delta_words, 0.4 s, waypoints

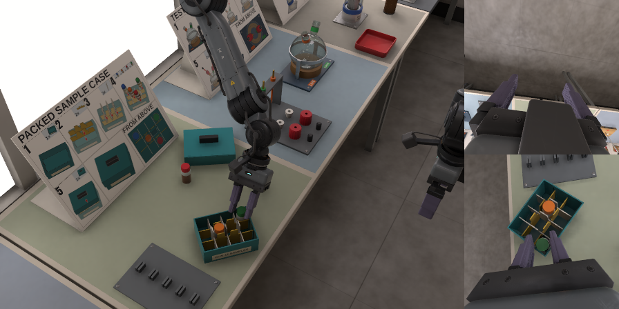R 24 1043 793, -25 85 -47, -88 0 48, 33. L 429 851 687, -1 100 0, -54 -1 -84, 94. Base. Camera 1112, 0 73 69, 100 0 0

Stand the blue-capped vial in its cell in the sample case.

R up 6 tipaway 0 open 13 L right 0 B500500500
